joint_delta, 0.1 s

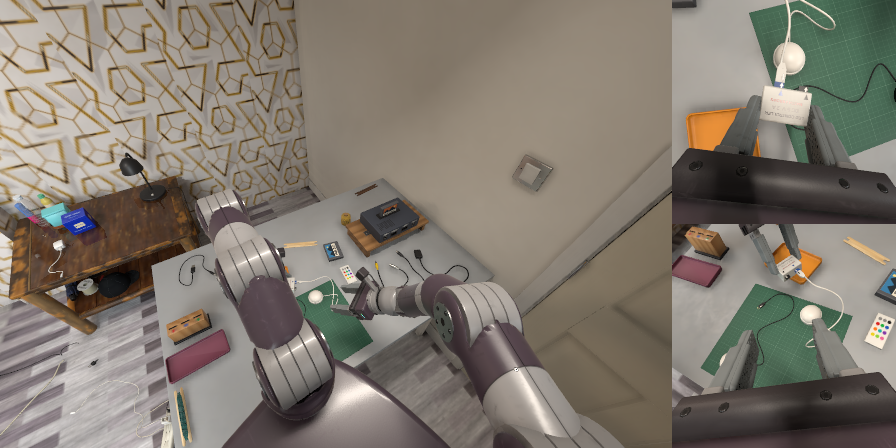R joints -47 42 41 72 102 42 30, 302 287 1005, -18 76 -62, 97 24 1, 60. L joints 73 61 19 82 42 43 23, 263 502 906, 35 -39 -85, -73 -68 1, 49. Torso joints 852. Base. Camera 2 56 1728, 53 44 -73, 64 -77 0

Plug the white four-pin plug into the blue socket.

R500501499499499499502500 L535546478441544501565490 B500500500
